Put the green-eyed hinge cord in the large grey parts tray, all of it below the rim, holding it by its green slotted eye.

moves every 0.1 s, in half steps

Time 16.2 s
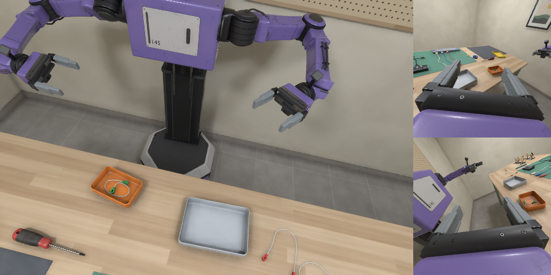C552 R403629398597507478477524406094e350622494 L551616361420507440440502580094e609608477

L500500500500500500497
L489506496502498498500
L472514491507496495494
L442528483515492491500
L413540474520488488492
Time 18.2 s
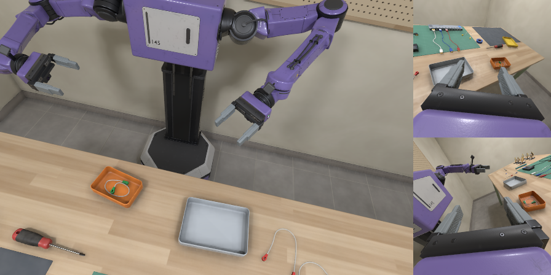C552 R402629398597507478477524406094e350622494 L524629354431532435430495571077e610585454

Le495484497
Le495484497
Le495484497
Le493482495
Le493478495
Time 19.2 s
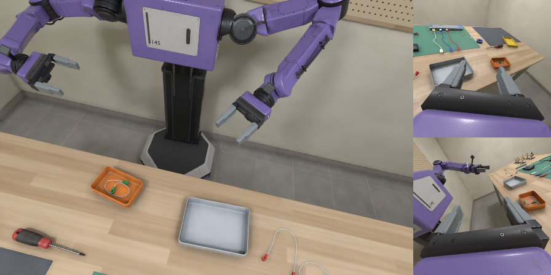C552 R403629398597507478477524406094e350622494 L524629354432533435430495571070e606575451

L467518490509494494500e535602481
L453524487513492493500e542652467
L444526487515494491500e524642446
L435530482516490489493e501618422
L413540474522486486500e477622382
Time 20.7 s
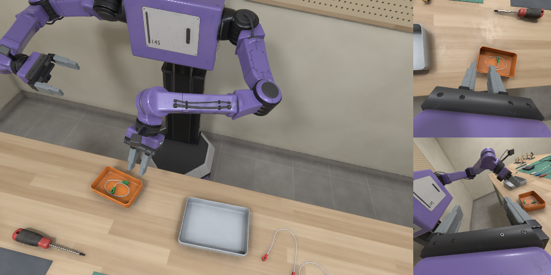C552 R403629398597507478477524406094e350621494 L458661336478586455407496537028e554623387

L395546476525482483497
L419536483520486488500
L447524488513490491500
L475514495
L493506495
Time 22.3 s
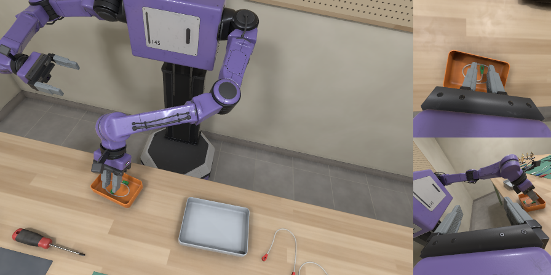C552 R402629398597507478477524406094e350622494 L439680331486591461406500535025e523627389

L492536489
L496522493
hold
hold
hold
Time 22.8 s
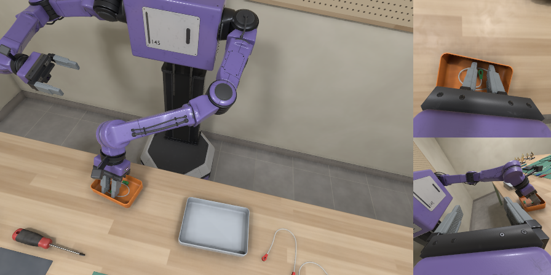C552 R402629398597507478477524406094e350622494 L438685330485591461407500536025e521629391

L502500500500500500475
hold
hold
hold
hold
hold
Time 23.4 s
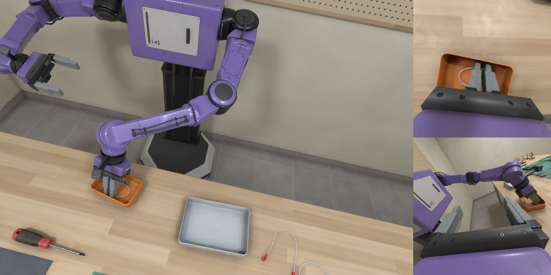C552 R402629398597507478477524406094e350622494 L438685330485591461407500536010e521629391

L500486500
L500470500
L502436502
L507408503
L516378507
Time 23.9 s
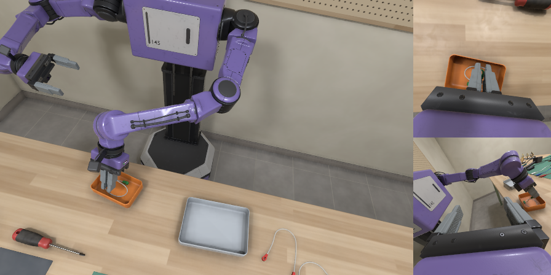C552 R402629398597507478477524406094e350622494 L439673330485591460407500536010e523625389

L526360509500500500500
L535348513e543430479
L542346514e542430484
L535346513500500498500
L526346509
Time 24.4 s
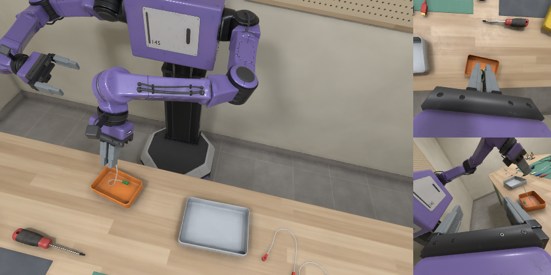C552 R403629398597507478477524406094e350622494 L446640332485590460407500536010e531610384

L515344505497500496500
L509346502
L506356501
L511372496498498498500
L520404490
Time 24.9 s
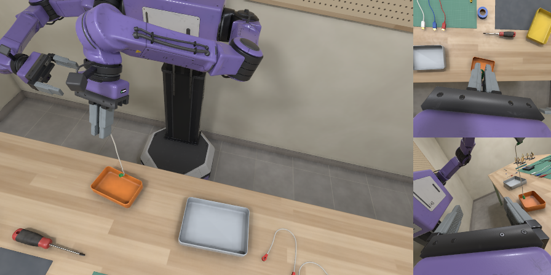C552 R402629398597507478477524406094e350622494 L449609333486590458406502535010e529590386

L531434484
L544466475498500498500
L557486468
L568498462498500498500
L579500458
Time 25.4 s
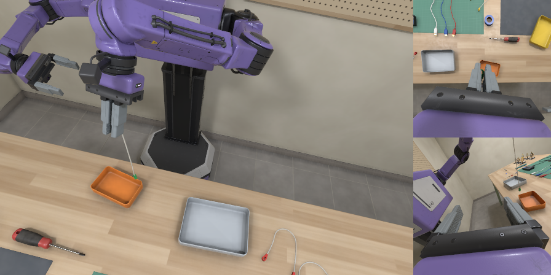C552 R402629398597507478477524406094e350622494 L460603326487589457406503535010e535585386

L590500450498498498500
L601500445e563518498
L610502439498500498500
L614502439498500498500
L610500439
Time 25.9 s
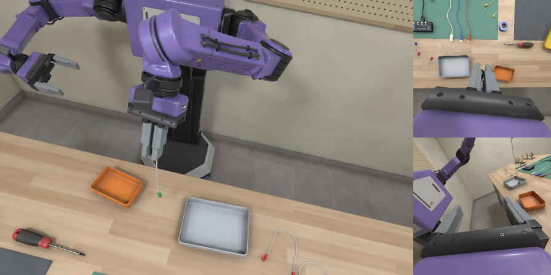C552 R403629398597507478477524406094e350622494 L483603314488589456406505535010e548588386

L603500445498498498500
L590500452
L579500458497500496500
L564500465498500498500
L553498471498500498500
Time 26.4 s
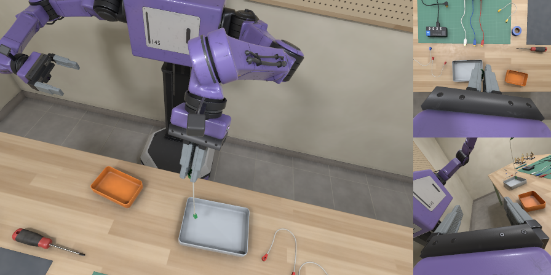C552 R403629398597507478477524406094e350622494 L501603304489588454406506534010e556589387

L542498477
L531500484
L518500490
L509500494
hold
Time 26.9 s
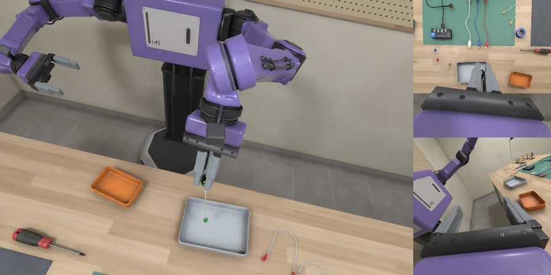C552 R403629398597507478477524406094e350621494 L506603301489588454406507534010e558589388

L502500500
hold
hold
hold
hold
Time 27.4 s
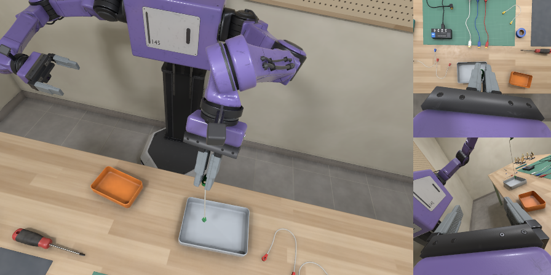C552 R403629398597507478477524406094e350621494 L506603301489588454406507534010e558589388

hold
hold
hold
hold
L500506502
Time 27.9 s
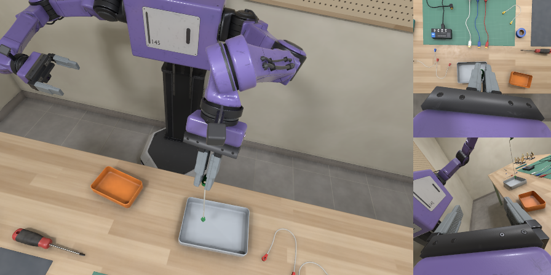C552 R403629398597507478477524406094e350621494 L506603301489588454406507534010e558589388

L501516504
L507536503
L516554501
L532572496
L544584487
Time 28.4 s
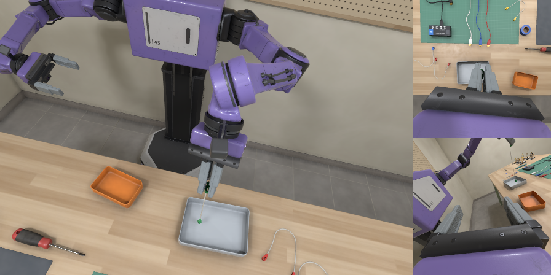C552 R402629398597507478477524406094e350621494 L510613301490588454406507534010e563594388

L551590480e534558508
L554592475
L555592471
L555590469
L556590475
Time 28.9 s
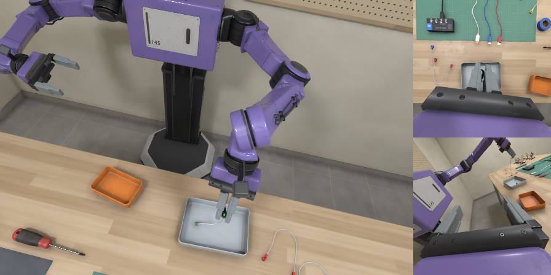C552 R403629398597507478477524406094e350622494 L521633295489588454406507534010e569605390

L558590482
L557590499
L554588516
L544588536
L530590549
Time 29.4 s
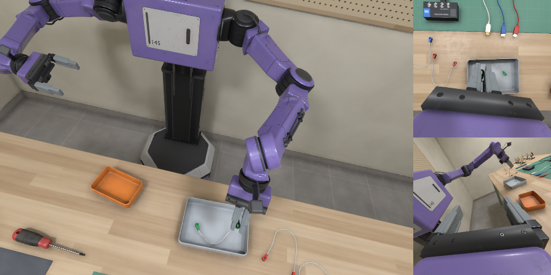C552 R403629398597507478477524406094e350622494 L533653297489588454406507534010e577614395

L509590557
L489590557e534542536
L468590545
L454588527
L448578506
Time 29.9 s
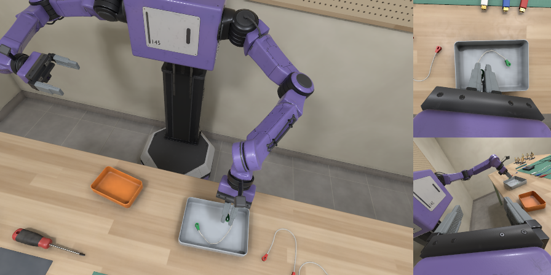C552 R403629398597507478477524406094e350622494 L528673307489588454406507534010e583623401

L455564490
L467542486
L481524487
hold
hold
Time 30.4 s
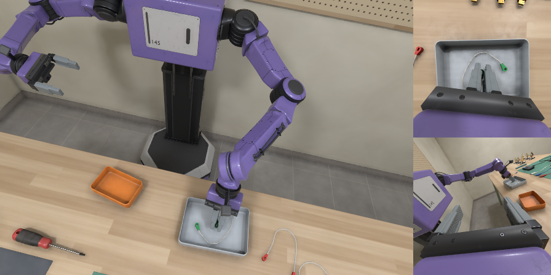C552 R403629398597507478477524406094e350622494 L523681304489588454406507534010e577627398

L500500500
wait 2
L500512500
L500522500500500500516
L500522502
hold
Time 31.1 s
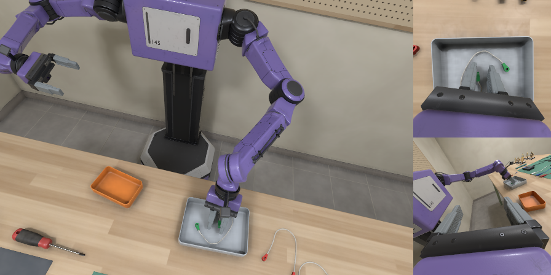C552 R403629398597507478477524406094e350622494 L523684304489588454406507534026e577628398

hold
L500496500
L500482500
L501464504
L502438510498500500503
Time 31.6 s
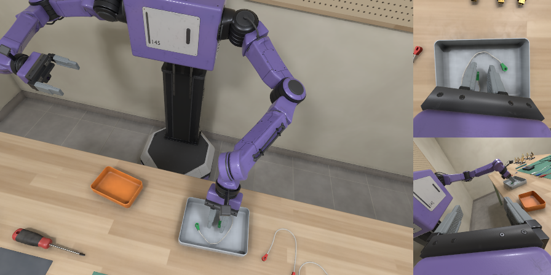C552 R403629398597507478477524406094e350622494 L523680305489588454406507534026e577627398

L505420517500500500511
L507404527e528468509
L509400537500500500520
L509404543
L510414543500500500524
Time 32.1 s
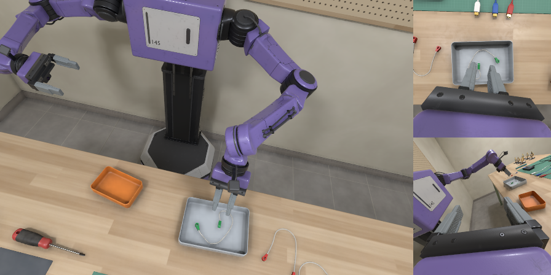C552 R403629398597507478477524406094e350622494 L524660312489587453406507534044e584620401

L509434535502500500500
L507454525
L503476514
L499490506
hold
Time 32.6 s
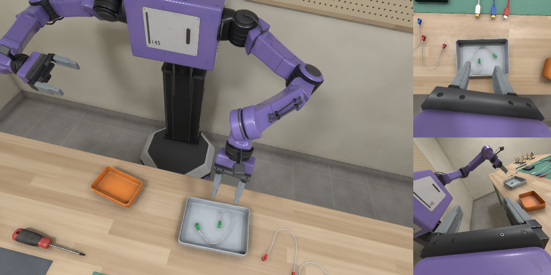C552 R403629398597507478477524406094e350622494 L525652316489588453406507534050e588615403

hold
hold
hold
hold
hold
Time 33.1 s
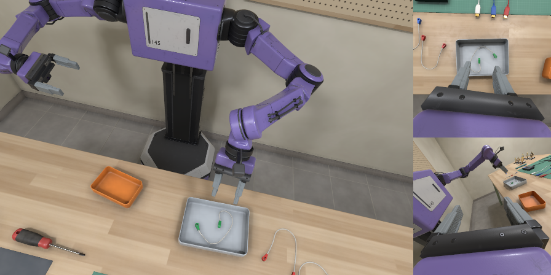C552 R403629398597507478477524406094e350622494 L525652316489588454406507534050e588615403

hold
hold
hold
hold
hold
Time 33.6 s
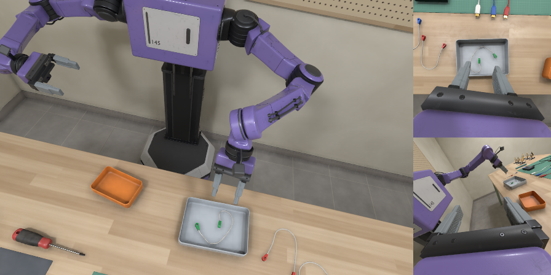C552 R403629398597507478477524406094e350622494 L525652316489588454406507534050e588615403

done
